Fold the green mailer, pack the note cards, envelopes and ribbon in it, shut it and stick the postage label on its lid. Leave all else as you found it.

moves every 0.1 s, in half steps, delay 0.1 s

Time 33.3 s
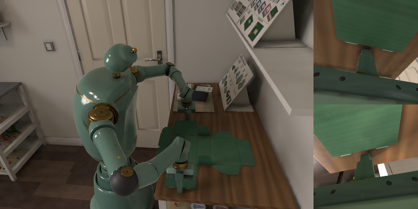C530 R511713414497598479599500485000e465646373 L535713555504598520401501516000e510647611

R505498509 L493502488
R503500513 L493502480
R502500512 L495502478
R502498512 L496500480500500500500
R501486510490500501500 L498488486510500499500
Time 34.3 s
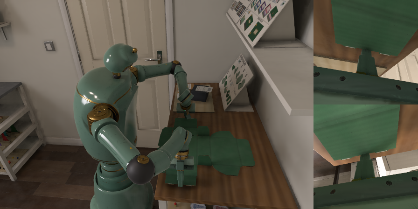C530 R512706417493589454599500485000e480640382 L533707551507589546401500515000e521638594

R506472532455500506500 L496472467545500494500e527454373
R507478530461500507500 L496478467539500493500
R507490523480500504500 L498488476520500496500
R504500515 L499498483
hold
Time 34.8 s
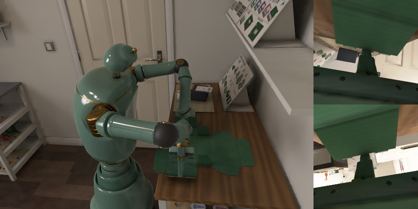C530 R513699422488563423599501485000e500626406 L532700546511562577401500514000e527626564

hold
hold
hold
R501510502516500497500 L502508499483502501500
R499514493532500494500 L501514507468502506500
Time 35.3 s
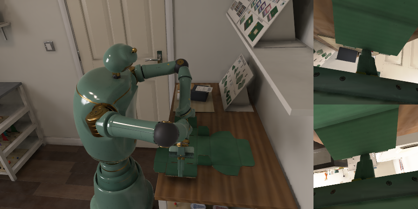C530 R513699422488563423599501485000e500626406 L532699546511563577401500514000e527626564

R492518481547500494500 L498518520454500507500
R482518476556500492500 L490518529444498508500
R460510487552500490500 L465510524447500508500
R437502509545500491500 L437502509454500507500e450542608
R430506535536500493500 L423508486463500505500
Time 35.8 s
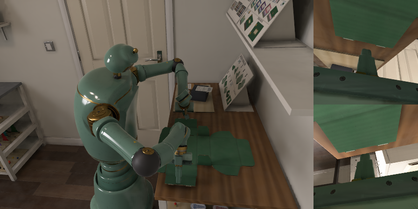C530 R508703418493589454599501485000e479636381 L529703551507589546401500515000e520635595

R436514554529500497500 L423516468473500505500
R449526567520500499500 L430526451481500503500
R461534569513500500500 L442532444487500503500
R474534556510500499500 L460534455490500503500
R484530534e513534512 L477532472
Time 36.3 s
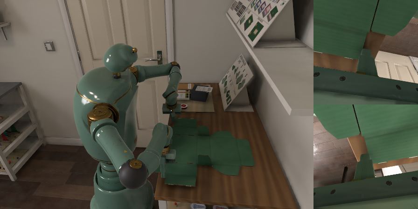C530 R493708432497597477599500486000e472643377 L510708542505597523401501515000e517644600

R492524515503500500500e504526507 L488524486
R497518505 L496516495
L498508501
hold
hold
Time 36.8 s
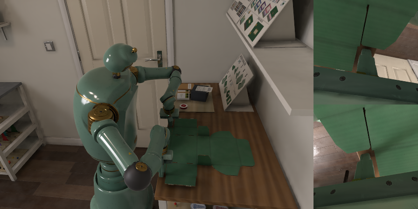C530 R491713437497598479599500486000e474647379 L507713538504598521401501515000e518648596

R497502503 L499506498
R497498505501502502500 L499504496
R498498513 L498502491
R500500516 L497504484
R502500514 L497504481
R502498512497500500500 L497500481
